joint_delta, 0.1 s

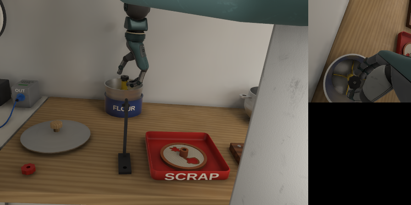R joints -3 67 85 26 136, 625 40 130, 43 44 -79, -53 -58 -62, 36, tips 15 22 124, 24 73 125, 6 73 125. Torso joints 901. Camera -205 274 384, 86 -36 -37, -36 -93 9

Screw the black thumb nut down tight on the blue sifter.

R518506483497178502t500499500i500501500m500501500
